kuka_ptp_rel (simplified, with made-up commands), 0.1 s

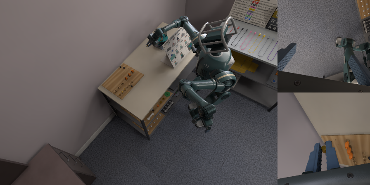R joints 87 86 -77 114 65 -79 -3, 469 -475 255, 52 -27 -81, -36 79 -50, 11. L joints 104 -7 62 100 69 115 79, 314 475 379, 0 0 -100, 0 -100 0, 110. Torso joints 372. Base. Camera 650 829 1548, 2 -52 -85, -97 21 -15

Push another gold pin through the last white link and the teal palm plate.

R: PTP_REL {A1 -0.01, A2 2.49, A3 0.57, A4 0.30, A5 1.29, A6 -0.94, A7 4.58}
R: GRIP(6.8)
